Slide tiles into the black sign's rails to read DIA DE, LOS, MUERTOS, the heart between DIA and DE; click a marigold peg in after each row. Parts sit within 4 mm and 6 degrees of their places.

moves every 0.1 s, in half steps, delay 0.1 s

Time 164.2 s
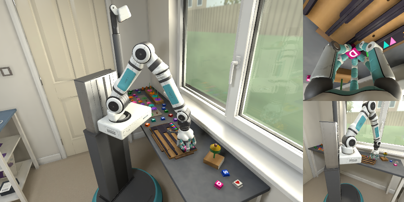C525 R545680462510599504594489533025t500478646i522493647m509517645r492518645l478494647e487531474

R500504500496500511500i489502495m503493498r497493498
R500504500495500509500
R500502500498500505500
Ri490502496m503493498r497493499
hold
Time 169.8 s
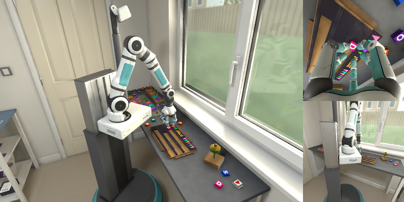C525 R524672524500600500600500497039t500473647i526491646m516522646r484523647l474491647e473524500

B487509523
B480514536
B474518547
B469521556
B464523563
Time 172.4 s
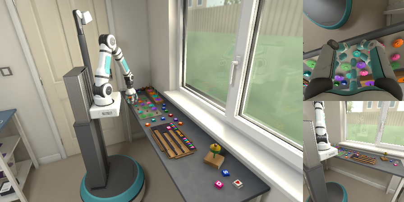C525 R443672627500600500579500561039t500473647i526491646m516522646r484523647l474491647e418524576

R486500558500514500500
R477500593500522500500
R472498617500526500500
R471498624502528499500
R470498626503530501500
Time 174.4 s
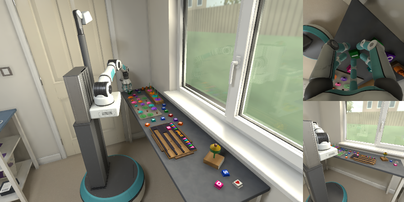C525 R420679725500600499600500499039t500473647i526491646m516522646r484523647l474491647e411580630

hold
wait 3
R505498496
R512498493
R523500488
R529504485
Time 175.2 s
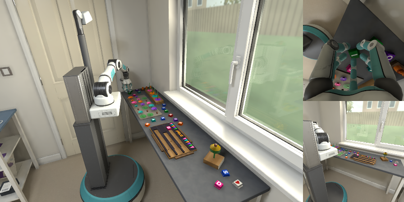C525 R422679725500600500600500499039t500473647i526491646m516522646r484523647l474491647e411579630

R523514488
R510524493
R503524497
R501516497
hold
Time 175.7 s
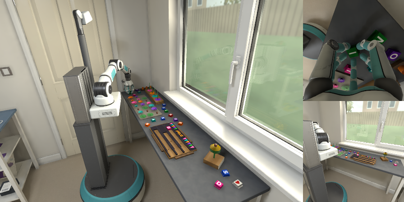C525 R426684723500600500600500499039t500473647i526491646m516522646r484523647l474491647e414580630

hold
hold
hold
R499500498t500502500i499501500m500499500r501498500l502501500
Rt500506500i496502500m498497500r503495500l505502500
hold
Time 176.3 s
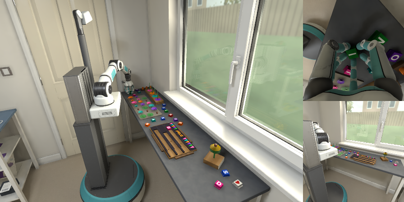C525 R426685723500600500600500499037t500474647i525492646m516522646r484522647l475492647e414581630

Rt500505500i495501500m497497500r503495500l505502500
Rt500500499i495501500m497497500r500499499l504501500
Ri499500500m497496500l501500499
Rt500506498i496501498m498497498r504494497l505502497
R498488496t500510497i491503495m496494496r507490495l510503495
R501474493500502500500i490503495m495492495r508489495l512504495
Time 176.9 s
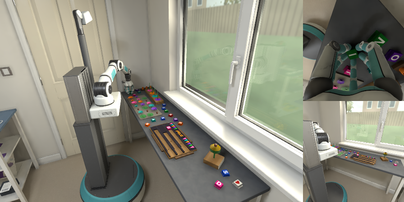C525 R426685723500600500600500499031t500477647i522493647m514519647r486519647l478493647e414581630

R509452476t500509496m494491495
R519440454502504499500i489503495
R533450427502508499500i492501496m494496497r506489495l512503494
R545470404500510500500i493499497m495499498l512503494
R553486392500512500500
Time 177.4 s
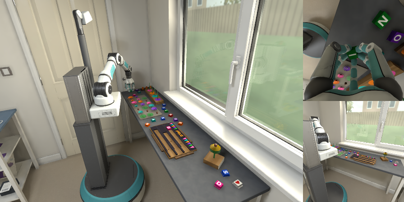C525 R432674711501600501600500495027t500479647i518496645m513514645r488520647l478493647e415564623

R555494385499512498500i495497498m494500498r504488494
R554498383499512498500
R554500383499512498500
R556500382499512498500
R556498382499512498500i495497499m495500499r504488495l512504494
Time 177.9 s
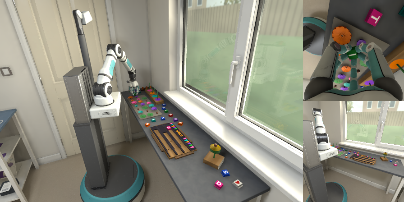C525 R447673679502600502599499483027t500478647i519496645m512516645r487519647l478493647e421544606

R554496383499512498500
R555498385499512498500
R555498385499512498500i495496498m495500499r504487494l513505493
R554498383499512498500
R554498383501512497500
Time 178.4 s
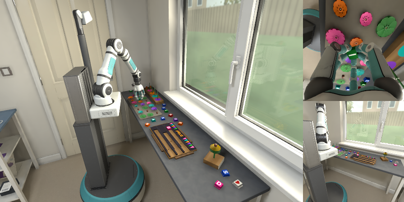C525 R463672647503600502596498472027t500479647i519495645m512516645r487520647l478493647e427533590

R555498385501512497500
R555498385499512498500
R555500385499512498500i495496499m495501499
R554500383499512498500
R555498385499512498500
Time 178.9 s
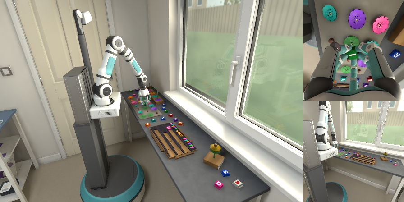C525 R478673615504600503592497461028t500478647i519495645m512516645r487519647l478493647e431527574

R555498385499512498500
R555498385501512497500
R554498383501512497500
R556498382499512498500
R556498384499512498500
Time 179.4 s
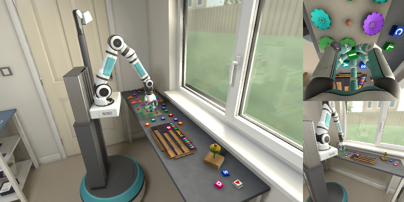C525 R493673583506600504587497451028t500478647i519494646m512517645r487519647l478493647e436525561

R556498384499512498500
R556498384499512498500
R556498384499512498500
R556498384501512497500
R558500383501512497500
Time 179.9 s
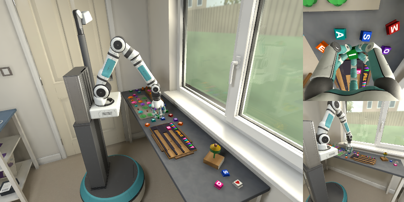C525 R508672551507600504581497441028t500478647i519494646m512517645r487519647l478493647e443527548

R557498381499512498500t499509496i496496499m497500499l514505492
R556498382499512498500
R556498384499512498500
R556498384499512498500
R555500385501512497500
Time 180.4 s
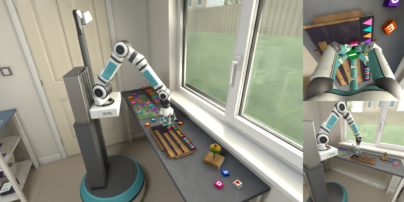C525 R523672519509600504573496432028t500478647i519494646m512517645r487519647l478493647e451533534

R555500385501512497500
R555498385501512497500
R553498385499512498500
R553498385499510498500
R553498387499508498500
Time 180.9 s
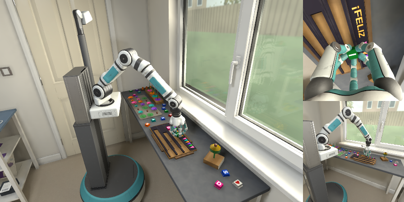C525 R539673487511599505565497424028t500478647i519494646m512517645r487519647l478493647e460544519

R546506401
R536514421499502498500
R521516454
R508514479
R503506497
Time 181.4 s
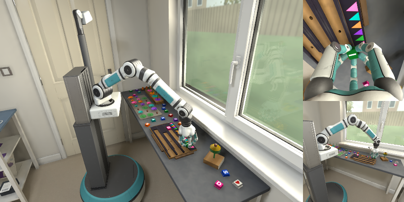C525 R549676465511599505563497422028t500478647i519494646m512517645r487519647l478493647e467559507

hold
R499498503
hold
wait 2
R497496503
hold
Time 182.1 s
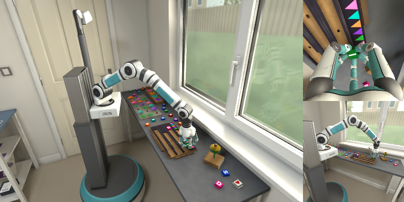C525 R549677465512599504563496422028t500478647i519494646m512517645r487519647l478493647e468560507

hold
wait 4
R496498500
R492500497499500503500
R488500492497502503500
R484502489497504503500
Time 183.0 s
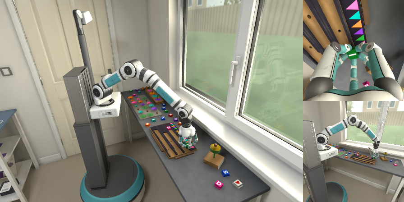C525 R548677465511599504563496422028t500478647i519494646m512517645r487519647l478493647e467560507

R487502490
R491502495499500503500
R495504498
R497508499
R498510501
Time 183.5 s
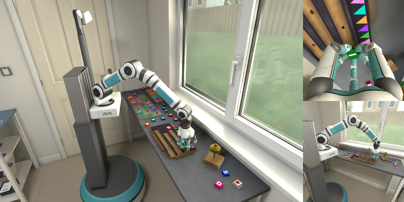C525 R546678463508600502562497421028t500478647i519494646m512517645r487519647l478493647e467560506

R496508502
R496504500499502503500
R496502500498502505500
R496500502496500511500
R499500503495498513500
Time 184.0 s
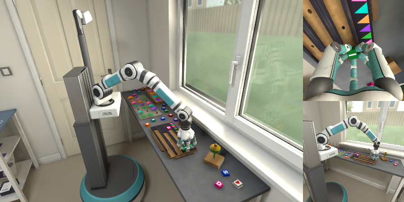C525 R545680463506600502561497421028t500479647i519494646m512517645r487519647l478493647e468562506

R501502502494500511500
R500502500495500509500
R498500501498500505500
hold
hold
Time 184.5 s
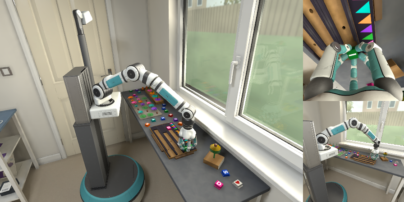C525 R546681463497600498561500421028t500479647i520494646m512517645r487520647l478493646e471565507

Rt500505498i498499499m498500500r502493497l506503497
R496498502t500499500i499500500m499500500r500499500l501500500
Ri501500500m500501500r499500500l499500500
Rt500499500i501499500m501501500r499500500
R497498503t500499500i501499500r499500500l499500500
R496498506502500499500i501498500m501502499r499501499
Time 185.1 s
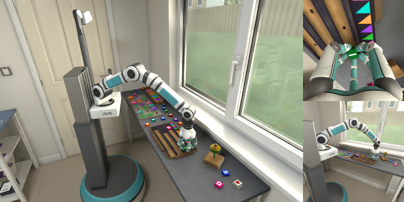C525 R545681463497600498561500421031t500477647i521495646m513518646r486521648l477493647e471565507

R493496518507500501500t500496499i505497500m503505500r497503499l496498499
R484494539514500503500i505497500m502504500l495498499
R477490562521500504500r498502500l497498500
R470488581524500505500t500498500m501501501r499500500l499500500
R466492591519500505500t500499500i500500501m500500501r500499500l501500500
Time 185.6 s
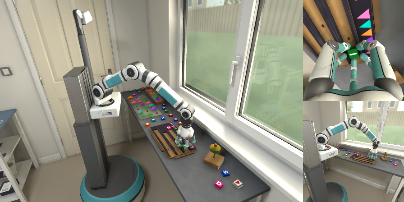C525 R542680472495600508561509421040t500473647i525492646m516522645r484524647l473491646e470562508

R465494596512500502500i500500501
R464496597506500499500l501500500
R464498597r500499500
R464498592
R467498589
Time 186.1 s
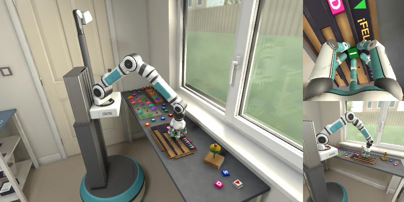C525 R533679498494598518561518423040t500472647i526492647m516522646r484523647l474491646e466551518

R472498576
R479498553
R487498530
R491498515
R497498508
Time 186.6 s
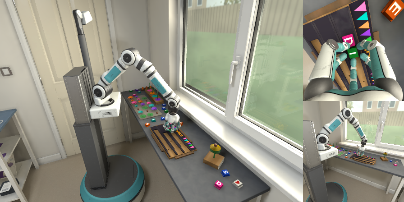C525 R527679516494598518561518423040t500472647i526492647m516522646r484523647l474491646e463544526

R499498503
hold
hold
R497488499
R495480504
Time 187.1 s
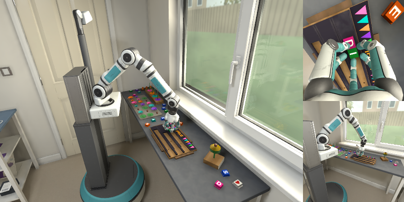C525 R527679517494598518561518423040t500472647i526492647m516522646r483523647l474491646e463544526

R486474519497502499500
R473476538493502499500
R454484566490504498500
R439494590488504497500
R431496602485506496500
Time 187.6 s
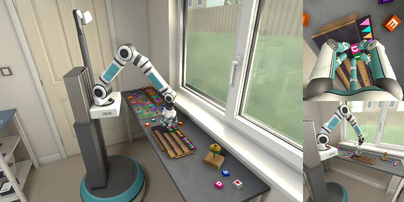C525 R521674525495599514560514421040t500472647i526492647m516522646r483523647l474491646e457537532

R428498605485506496500
R427498604487504495500
R430502600492504497500
R440512587496502500500
R451522567
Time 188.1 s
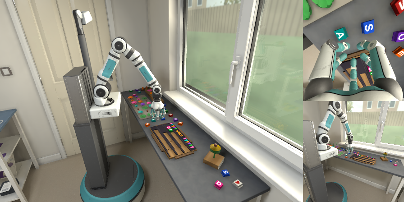C525 R502674553500600501556501417040t500472647i526492647m516522646r483523647l474491646e444528548

R471520539
R487516515502502499500
R496508502
hold
R499498498
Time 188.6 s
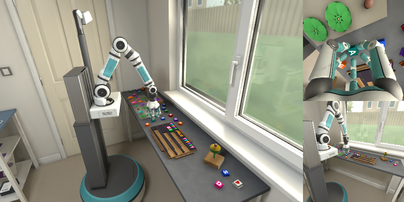C525 R495679564500600500555500417040t500472647i526492647m516522646r483523647l474491646e445528554

hold
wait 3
R498500496
hold
R498498496
hold
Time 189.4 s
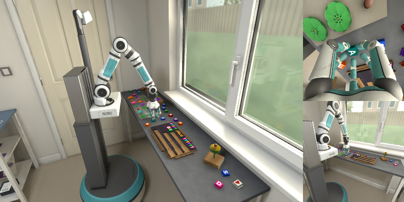C525 R495679563500600500555500417040t500472647i526492647m516522646r483523647l474491646e445528554

hold
R497500493500498500500
R496504486500496500500
R495514485500496500500
R497524488
R499524494
